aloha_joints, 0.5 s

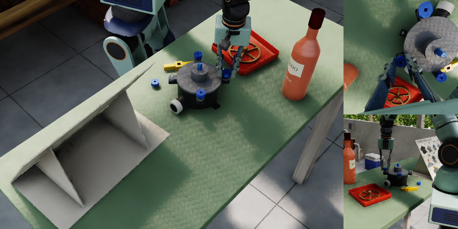R joints 29 31 -12 103 9 48 30, 415 -302 106, 0 1 -100, -96 -26 0, 25. Torso joints 432. Camera 590 -1219 992, -23 60 -77, 93 36 0
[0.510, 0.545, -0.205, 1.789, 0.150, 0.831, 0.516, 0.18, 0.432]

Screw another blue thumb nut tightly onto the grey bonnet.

[0.299, 0.571, -0.476, 1.811, 0.327, 0.832, 1.452, 0.14, 0.432]
